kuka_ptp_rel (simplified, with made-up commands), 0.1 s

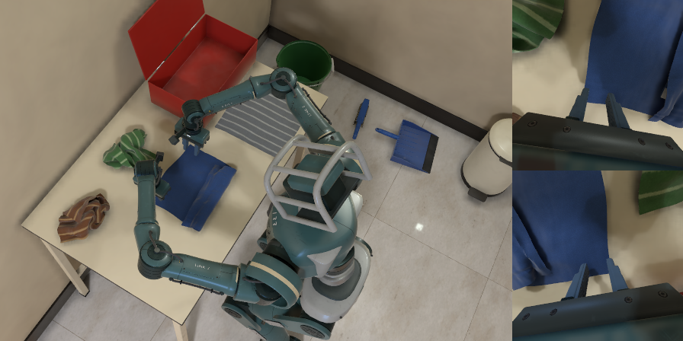R joints 102 29 -109 82 -74 74 -42, 530 -125 30, 0 10 -100, 100 2 0, 33. L joints 100 23 -106 79 -75 75 -37, 533 84 32, 1 -11 -99, -100 0 -1, 32. Torso joints 263. Base. Camera -59 686 1758, 18 -44 -88, -86 -50 7

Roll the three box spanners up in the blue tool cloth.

R: PTP_REL {A1 -0.35, A2 0.03, A3 -0.13, A4 -0.02, A5 -0.23, A6 -0.35, A7 -0.04}
L: PTP_REL {A1 -0.39, A2 -0.16, A3 -0.14, A4 -0.20, A5 -0.23, A6 -0.34, A7 -0.04}
